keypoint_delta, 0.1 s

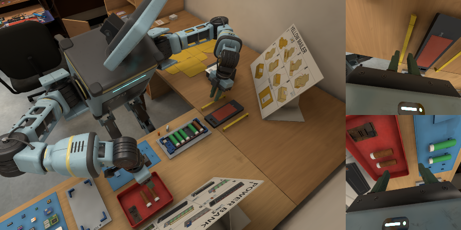R -129 734 326, 13 99 9, -57 0 82, 77. L 177 749 738, -21 97 -13, 57 1 -82, 22. Base. Camera 802, -3 77 64, 100 4 0

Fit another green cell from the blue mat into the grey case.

R487501553485502491485502491 L500500500500500500500500500 B500500500
